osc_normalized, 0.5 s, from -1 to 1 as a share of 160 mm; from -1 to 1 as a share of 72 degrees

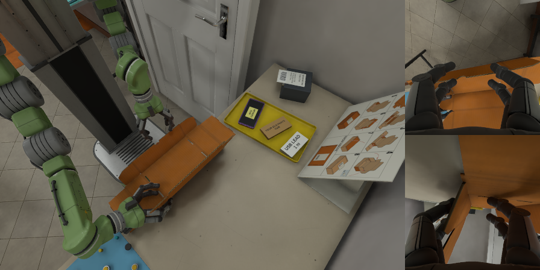R 622 -117 835, 11 85 -51, -99 4 -14, 55, tips 18 -36 147, 18 35 147, -18 36 147, -18 -36 147. L 445 40 889, 25 -9 -96, 32 95 -1, 64, tips 18 40 147, 18 -40 147, -18 -39 146, -18 40 146. Base. Camera 872 -138 1578, -36 34 -87, 74 68 -4

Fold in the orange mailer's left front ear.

[0.000, 0.002, 0.000, 0.000, 0.000, 0.000, 0.04, 0.000, 0.000, 0.000, 0.000, 0.012, -0.004, 0.000, 0.000, 0.000, 0.000, 0.006, 0.003, 0.020, 0.711, -0.024, -0.018, -0.037, -0.228, -0.02, 0.000, 0.000, 0.000, 0.000, 0.000, 0.000, 0.000, 0.000, 0.000, 0.000, 0.000, 0.000, 0.000, 0.000, 0.000]
